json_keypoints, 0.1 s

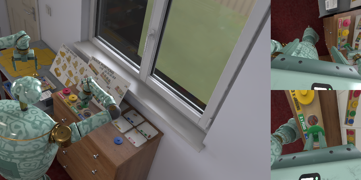R 487 -164 1057, 6 14 -99, 89 -46 -1, 18. L 339 175 1331, 0 0 -100, 61 -79 0, 110. Base. Camera -742 -743 2404, 74 15 -65, 32 -93 16
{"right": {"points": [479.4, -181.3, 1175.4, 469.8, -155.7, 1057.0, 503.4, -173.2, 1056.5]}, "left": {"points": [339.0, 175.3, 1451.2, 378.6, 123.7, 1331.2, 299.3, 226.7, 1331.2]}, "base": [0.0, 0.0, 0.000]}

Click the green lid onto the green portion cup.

{"right": {"points": [485.5, -151.1, 1158.2, 481.1, -124.2, 1040.4, 507.7, -138.0, 1040.0]}, "left": {"points": [339.3, 175.5, 1451.2, 378.8, 123.8, 1331.2, 299.4, 226.8, 1331.1]}}
